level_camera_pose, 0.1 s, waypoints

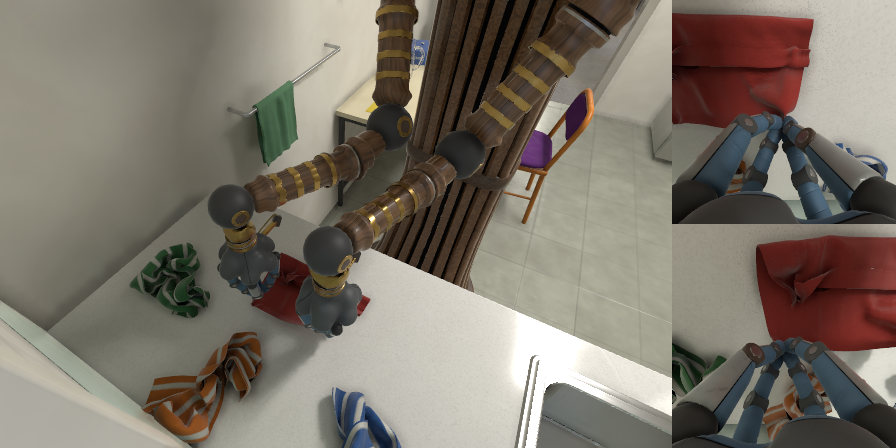R -189 724 435, 0 100 0, 26 0 -97, 0, tips 0 -9 181, 13 0 182, 0 10 181, -13 1 182. L -12 726 335, 0 100 0, 97 0 26, 0, tips 0 8 183, 15 -2 179, 3 -10 181, -8 -3 183. Camera 1701, 0 75 67, 100 0 0
R453681359500600500526500403000t500500500i500500500m500500500r500500500 L497682334500600500597500526000t500500500i500500500m500500500r500500500

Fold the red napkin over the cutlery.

R453679360501600501526500404000t500505497i491500495m500493496r510500495 L498679335501600500597499526000t500476487i476502485m497528482r530503482
